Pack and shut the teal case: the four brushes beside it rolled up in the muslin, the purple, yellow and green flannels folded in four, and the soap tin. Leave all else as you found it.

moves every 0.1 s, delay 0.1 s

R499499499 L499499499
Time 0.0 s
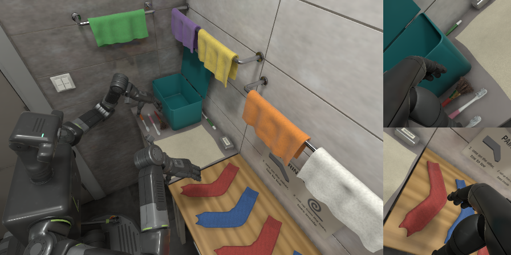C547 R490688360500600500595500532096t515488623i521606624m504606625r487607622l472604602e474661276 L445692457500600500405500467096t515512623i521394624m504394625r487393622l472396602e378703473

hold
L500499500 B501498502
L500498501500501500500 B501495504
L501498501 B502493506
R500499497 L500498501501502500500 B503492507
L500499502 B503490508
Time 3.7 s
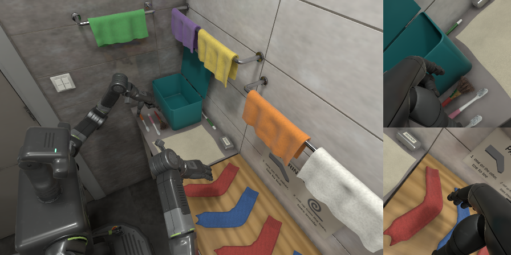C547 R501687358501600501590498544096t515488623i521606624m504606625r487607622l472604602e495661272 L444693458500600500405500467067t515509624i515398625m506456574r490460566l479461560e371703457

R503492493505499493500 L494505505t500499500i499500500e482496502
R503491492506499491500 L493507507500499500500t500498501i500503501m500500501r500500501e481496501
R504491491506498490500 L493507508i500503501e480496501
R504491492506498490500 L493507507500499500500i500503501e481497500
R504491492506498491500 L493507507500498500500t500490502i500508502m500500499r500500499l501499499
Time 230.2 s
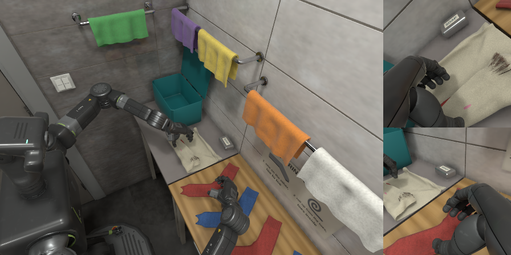C547 R522706360451573547560489579047t515516624i521578625m504578625r487578621l472580609e486693257 L487714427501600500410501456065t515492625i521413625m504411625r488414622l472412609e393661453

L495498508t500497500m500502500
L498499503t500502500m500502500
hold
hold
L499501500500500501500r500501500l500501500
L500502501t500495500i500502500m500501500r500504500l500504500
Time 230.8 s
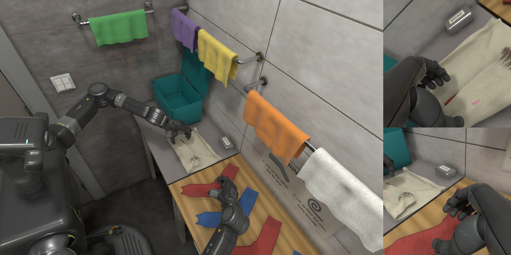C547 R522706360451573547560490579047t515516624i521578625m504578625r487578621l472580609e486693257 L486714429500600500410500456063t515492625i521414625m504415626r488414622l472412609e392661454

L501504501499500502500t500499500m500502500r500502500l500501500
L502506501499500503500t500496500i500505500m500505500r500505500l500504500
L502507501499500503500t500496500i500505500m500505500l500504500
L501507501499500503500t500498500i500501500m500501500r500505500l500505500
L501506501498500503500t500493500i500503500m500501500r500504500l500504500
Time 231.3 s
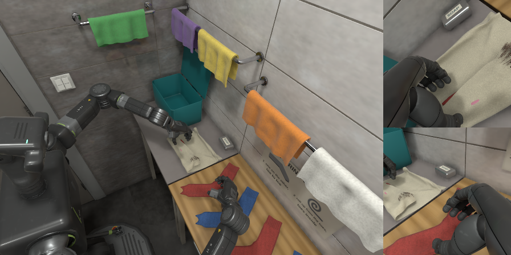C547 R522707360451573547560490579047t515516624i521578625m504578625r487578621l472580609e486693257 L487717430496600498410495456052t515487625i521420625m504419626r488420622l472419610e394662453

L502506502498500503500t500497500i500505500m500505500r500504500
L501507501499500502500t500496500r500503500l500503500
L500507501500500502500t500497500i500504500m500505500r500503500
L500508500t500496500m500500499
L500507500t500499500i500502500m500502500
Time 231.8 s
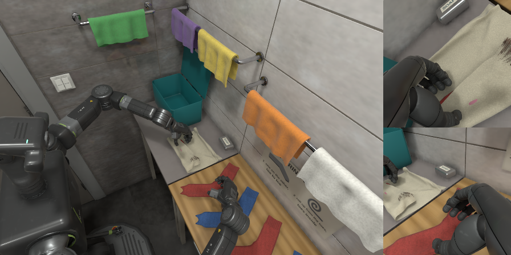C547 R522706360451573547560490579047t515516624i521578625m504578625r487578621l472580609e486693257 L487721431491600496411491456041t515481625i521425625m504425625r488425622l472423610e396664452

L499506500t500498500i500502500m500502500l500501500
L499504500t499500500i500501500
hold
L499500499
hold
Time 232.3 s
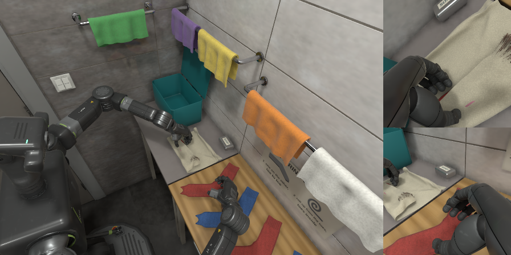C547 R522706360451573547560489579047t515516624i521578625m504578625r487578621l472580609e486693257 L487723431491600496411491456039t515480625i521427625m504427625r488426622l472423610e396665452

hold
Lt500499500
Lt501499499
hold
L499499500499500500500t500499500i500501500m500501500r500501500l500501500
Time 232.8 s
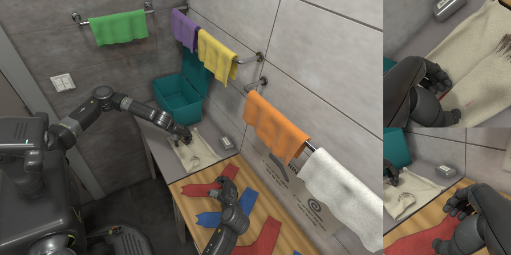C547 R522706360451573547560490579047t515516624i521578625m504578625r487578621l472580609e486693257 L487723431491600496411491456038t515480624i521427625m504427625r488426622l472423610e396665452

L500499500t500499500
L501499501499500501500t500500501r500503500l500503500
Lt500496500i500503500m500501500r500507500l500507500
L501499501499500501500t500499500i500502500m500502500r500502500l500501500
L502499501499500501500t500498500i500501500m500501500r500503500l501503500
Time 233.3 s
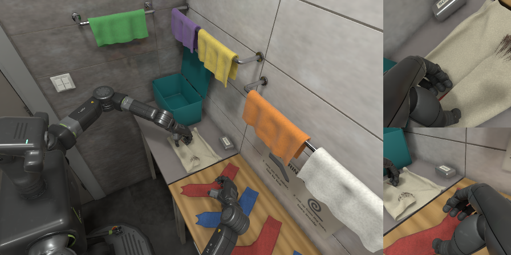C547 R522706360451573547560489579047t515516624i521578625m504578625r487578621l472580609e486693257 L488723431490599495411488456035t515479624i521430625m504428625r488431622l472429610e397665452

L502500501499500502500t500494499i500503500m500502500r500503500l501504500
L502500501t501489498i500505499m500502499
L502500501499500502500m500503499r500503500
L502500502498500504500t501492499i500504499r500502500l500502500
L503500502497500506500t500495499i500502499r500502500
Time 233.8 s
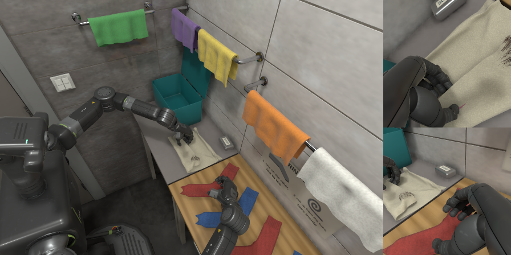C547 R522706360451573547560489579047t515516624i521578625m504578625r487578621l472580609e486693257 L489723431485599492411484457024t515472623i521433625m504431624r488435622l473433610e399665450

L504500502496500508500t500495499i500503499m500502500l500502500
L505498502496500509500t500497499i500502500m500502500r500502500
L504498503496500509500t500496499i500503500m500502500e518496490
L504497502496500508500t500502502i500499501m500502501r500503500l500503499
L503498501496500507500t499502502i500501501m500503501
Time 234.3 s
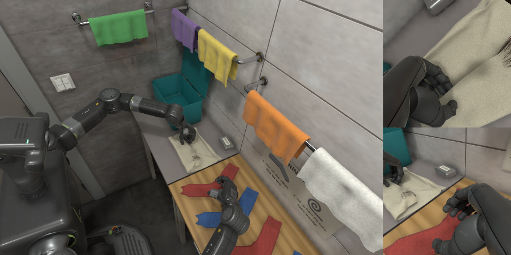C547 R522707360451573547560490579047t515516624i521578625m504578625r487578621l472580609e486693257 L491723433471595485415467458016t515466622i521437624m504434625r488438622l473435609e407664446

Lt500501502i500501501m500504501l500502500
L500499500499500502500t500498501i500503501m500505500
Lt500498500i500501500m500501500r500503500l500503500
Lt500492498i500504499m500502499r499500500l500501500
L499499500t500499500i500502500m500501500l500499500
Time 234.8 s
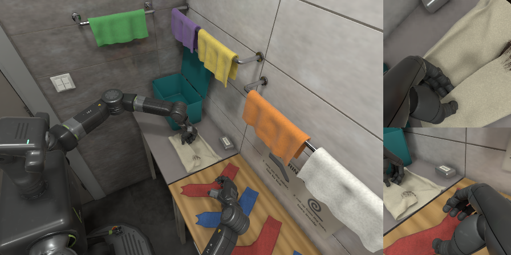C547 R522706360451573547560489579047t515516624i521578625m504578625r487578621l472580609e486693257 L492723433467593483417463459011t515465624i521439625m504438625r488441622l472439609e409664445

Lt500501500r500499500
Ll500499500
hold
Lt500501500i500499500r500499500
R499498501 Lt500502501i500498500m500499500l500499500
R499498502499501499500 L500498500500500499500i500499500
R499499504498501498500 L501497501501500498500t500504500i500497500m500496500r500496500l500496500
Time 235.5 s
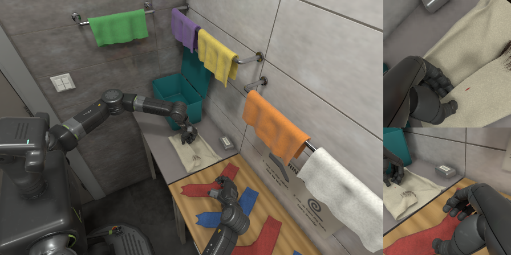C547 R523706360451573547560490579047t515516624i521578625m504578625r487578621l472580609e486693257 L492723433467593483417463459013t515467625i521439626m504439625r487439622l472437609e409664445

R499498505498501497500 L502496502t500501500i500499500m500499500r500499500l500499500
R499498506497502496500 L503495502501500498500t500505500i500495500m500496500r500495500l500495500
R499498507497502496500 L503495502502500498500t500501500i500498500m500499500r500499500l500499500
R499499509497502496500 L503495502502501497500t500505500i500495500m500495500r500495500l500495500
R500499512497502496500 L504495503502501497500t500502500i500498500m500498500r500498500l500499500
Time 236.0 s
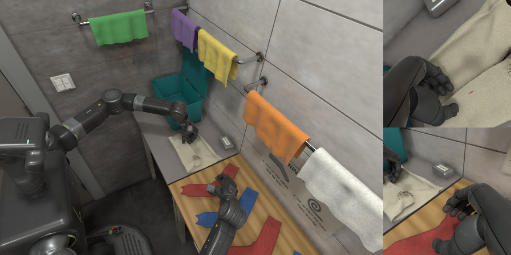C547 R523706363456578544562490578047t515516624i521578625m504578625r487578621l472580609e487691259 L494722434470594485416466458021t515471625i521435626m504435625r487435622l472433609e409663445

R501499518494503494500 L505493505502502496500t500505500i500496500m500495500r500496500l500495500
R501501526492503493500 L506491507503504494500t500501500i500499500m500499500r500499500l500499500
R501501532491503492500t500499500i500501500r500501500l500501500 L506490509504506493500t500504500i500496500m500496500r500496500l500495500
R501501536490503491500 L507490510504506492500t500501500i500499500m500499500r500499500l501500500
R502501536489504491500 L507489510504506492500t500505500i500495500m500495500r500495500l500495500
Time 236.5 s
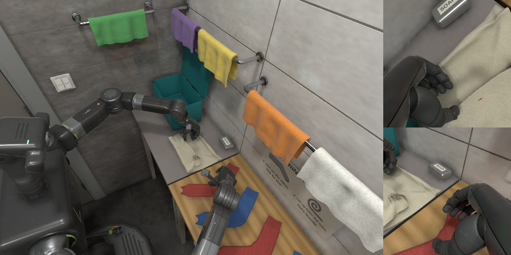C547 R524708374467587536564493576047t515516624i521578625m504578625r487578621l472581609e491686272 L497718437478597492410476463031t515476625i521430626m504430625r487430622l472427609e407663446

R502501536490504491500 L507489509504506493500t500501500i500499500m500499500r500499500l500500499
R502502536490504491500m500501500 L507490509504506493500t501505500i500496500m500496500r500496500l500495500
R502503536490504491500 L508491509504506493500t501500500i500499500m500499500r500499500l500501500
R501504535491503493500 L508494510504507493500t500505500i500495500m500495500r500495500l500495500
R501506534493503494500 L509498509503509494500t500501500i500499500m500499500r500499500l500499500
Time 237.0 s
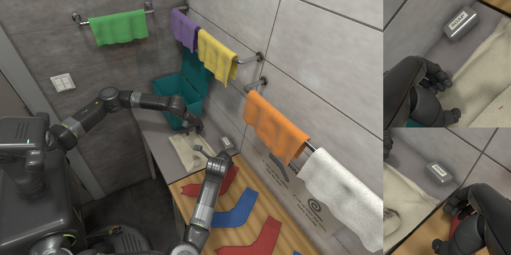C547 R527710393482596521568497573048t515515624i521578625m504579625r487579621l472581609e491678294 L502714443490599500405490472038t515479625i521426626m504426625r487426622l472425609e405663447

R501508534494503495500 L509501510502510495500t500505500i500496500m500496500r500496500l500495500
R501509535494503495500 L510502509502510496500t500501500i500499500m500499500r500499500l500498500
R500507530494502496500 L509501508502508496500t500505500i500495500m500495500r500495500l500495500e503503498
R500505523496502496500 L507500506502506496500t500504500
R500503512498501497500 L504499504501504498500
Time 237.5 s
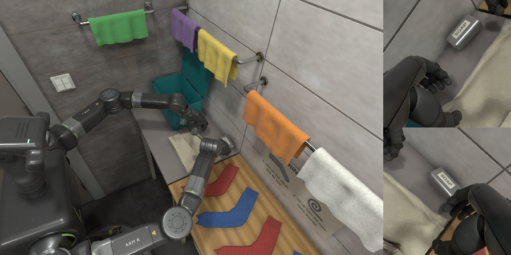C547 R528714409490599510571500570048t515515624i521578625m504579625r487579621l472581609e483674316 L507715448498600505401499487048t515484625i521421626m504421626r487421622l472419609e405665447

R499501504 L501499500
hold
hold
hold
hold
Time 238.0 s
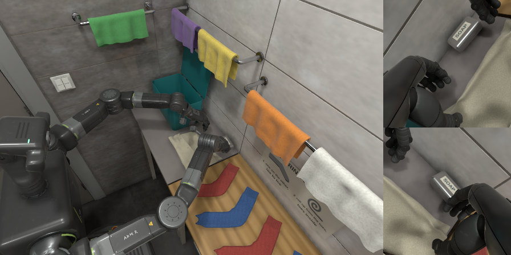C547 R528715412492599509571500570048t515515624i521578625m504579625r487579621l472581609e482673318 L508715449499600505401500489052t515487625i521419626m504419626r487419622l472417609e406665447

hold
R500498498 L500498498
L500498497
hold
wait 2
R500501499500501500500t500501500m500499500r500499500l500499500 L500500499500499499500t500498500r500502500l500501500
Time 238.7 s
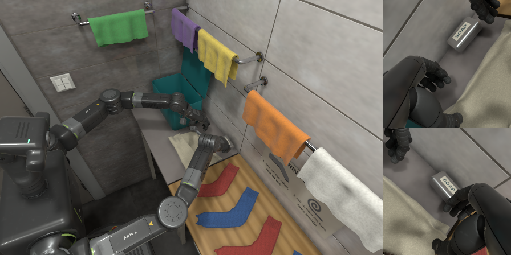C547 R528715412492599509571500570048t515515624i521578625m504579625r487579621l472581609e482673318 L508715449499600505401500489052t515487625i521419626m504419626r487419622l472417609e406665447

R500503499t500506500i500497500m500498500r500496500l500496500 L500502500500497499500t500494499i500502499m500502499r500506500l500505500
R501505499499502500500t500502500i500498500r500498500 L501505501500495500500t500497500i500502500m500503500r500502500l500502500
R501507499499503500500t500502500r500495500l500495500 L502507501500493500500t500495500i500505500m500505500r500505500l500505500
R501508500499503499500t500508499i500496500m500497500r500495500l500496500e495498507 L503508501500493500500t500496500i500505500m500504500r500506500l500505500
R502508500500503499500t500504500i500495500m500495500r500496500l500496500e496498506 L502508501500493500500i500505500m500505500
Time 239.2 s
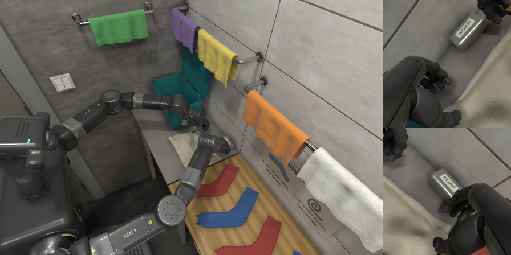C547 R529718412492599508574501567041t515520624i521576625m504576625r487573621l472575609e481674320 L509718450499600505402500480042t515481624i521424625m504424625r487426622l472423609e407666446

R501507500500502499500t500504500i500495500m500495500r500497500e497498506 L501507501501495500500t500496500i500505500m500505500r500504500l500504500
R500508499t500499500i500499500m500499500e497501505 L500508500501497500500i500504500m500505500
R500507499t500507498i500497499m500498499e497501504 L500507500i500502500m500501500
R500507498t500502500i500499500m500499500e498501503 L500507499t500493498i500504499m500501499
R499507498t500507499i500496500m500497500 L500506499t500498500i500501500m500501500
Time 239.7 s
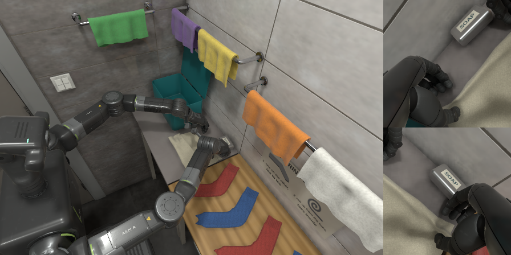C547 R529723412493599508575500566029t515527623i521570625m504571625r487570621l472573609e480673321 L510723450499600505403500476031t515476624i521430625m504429625r487430622l472427609e408668445

R499504498t501511498i500494499m500496499 L500504498t500496499i500503500m500502500
R499502498t500496501i500501500m500499500 L499501499t500503501i500499501m500501501
Li500499500
Ri500504501 L499499499
hold
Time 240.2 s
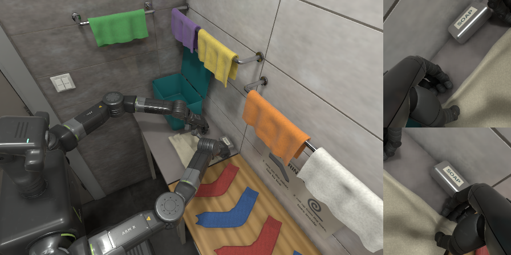C547 R530724412493599508575500566031t515524624i521570625m504570625r487570621l472573609e480674321 L510724450499600505403501476031t515476624i521430625m504430626r487430622l472427609e408668445

Rt500499500
hold
R499500499 L499500499
R499501499 L499501499
R499502498 L499502499
R498503498 L499502499
hold
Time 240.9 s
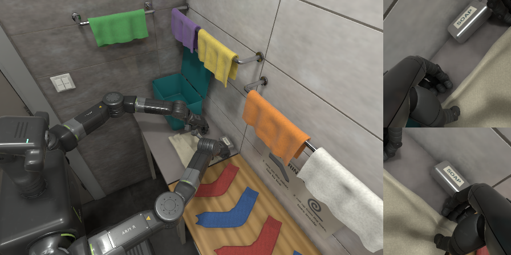C547 R530725413493599508575500566032t515524624i521570625m504570625r487570621l472573609e480674321 L510725450499600505403501476031t515476624i521430625m504430626r487430622l472427609e408669445

Lt500501500
Rm500500501
hold
Li501500500
hold
Rt500503500i500497500m500498501r500498500l500497500 Lt500498500i500502500m500503499r500504500l501503500
Rt500505500i500495500m500496501r500496500l500495500 Lt500496500i500504500m500506499r500506500l501505500
Rt500505500i500495500l500495500 Lm500505500r500506500l500505500
